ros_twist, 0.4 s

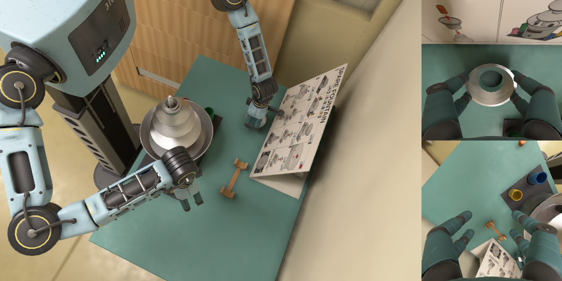R 413 -200 240, 0 1 -100, -79 61 0, 65, tips 19 -40 131, 19 41 131, -19 40 131, -19 -40 131. L 495 216 31, 0 0 -100, -1 -100 0, 58, tips 19 36 131, 19 -38 131, -19 -37 131, -19 34 131. Base. Camera 570 -400 1143, -16 38 -91, 91 42 1

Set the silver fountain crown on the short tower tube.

right_twist: {linear: {x: -0.075, y: -0.030, z: -0.057}, angular: {x: 0.01, y: -0.03, z: -0.11}}
right_gripper: {position: 0.036}
right_thumb: {thumb_x: 0.000, thumb_y: 0.010, thumb_z: 0.000}
right_index: {index_x: 0.000, index_y: -0.008, index_z: 0.000}
right_middle: {middle_x: 0.000, middle_y: -0.007, middle_z: 0.000}
right_ring: {ring_x: 0.000, ring_y: 0.008, ring_z: 0.000}
left_twist: {linear: {x: -0.002, y: -0.106, z: 0.169}, angular: {x: 0.01, y: 0.01, z: -0.07}}
left_gripper: {position: 0.043}
left_thumb: {thumb_x: 0.000, thumb_y: 0.000, thumb_z: 0.000}
left_index: {index_x: 0.000, index_y: 0.000, index_z: 0.000}
left_middle: {middle_x: 0.000, middle_y: 0.000, middle_z: 0.000}
left_ring: {ring_x: 0.000, ring_y: 0.000, ring_z: 0.000}
cmd_vel: {linear: {x: 0.000, y: 0.000}, angular: {z: 0.000}}
